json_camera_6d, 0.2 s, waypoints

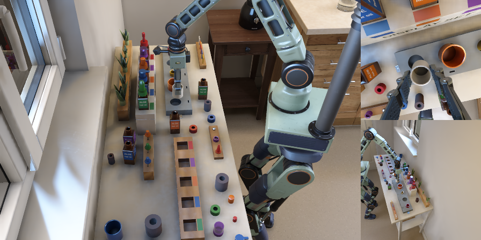R -12 -143 1528, 0 72 70, -7 -69 72, 45. Base. Camera 1067, 0 -72 -69
{"arm": {"position": [-0.012, -0.143, 1.528], "rotation": [-0.998, 0.049, -0.044, -0.066, -0.693, 0.717], "gripper": 0.045}, "base": [0.000, 0.000, 0.000]}

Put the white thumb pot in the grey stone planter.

{"arm": {"position": [-0.021, -0.123, 1.532], "rotation": [-0.998, 0.044, -0.049, -0.066, -0.693, 0.718], "gripper": 0.041}, "base": [0.000, 0.000, 0.000]}
